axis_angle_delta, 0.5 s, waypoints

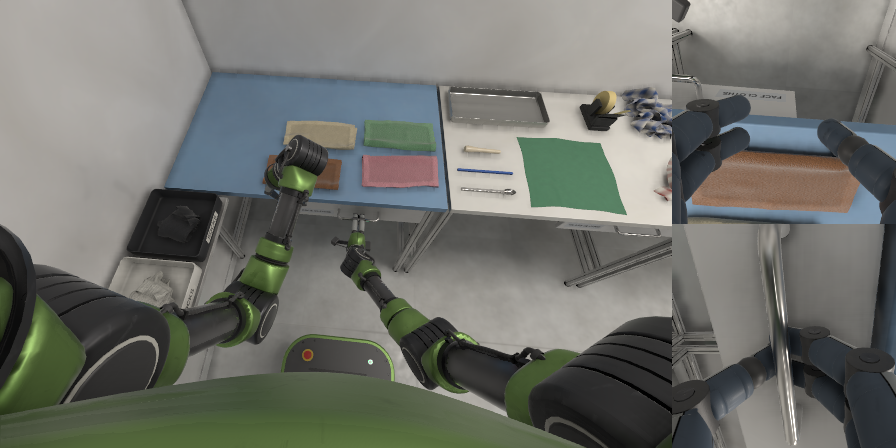R 594 -23 714, 99 0 -16, 16 0 99, 0, tips 0 -5 142, 12 0 144, -12 1 144. L 530 184 908, 10 0 -99, 0 100 0, 43, tips 0 31 146, 12 -30 147, -12 -30 147. Base. Head 6 63. Camera 98 7 1632, 45 5 -89, 10 -99 0

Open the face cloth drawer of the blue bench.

right position: -3.4 0.0 0.2; rotation: 0.60 -0.51 0.62 0.1; gripper: 0.1; thumb: 0.0 2.3 -1.5; index: 0.0 -1.7 -1.0; middle: 0.0 -1.5 -0.9
left position: 0.0 0.0 0.0; gripper: 4.3; thumb: 0.0 0.0 0.0; index: 0.0 0.0 0.0; middle: 0.0 0.0 0.0
base: 0.0 0.0 0.0
head: 0.1 0.0
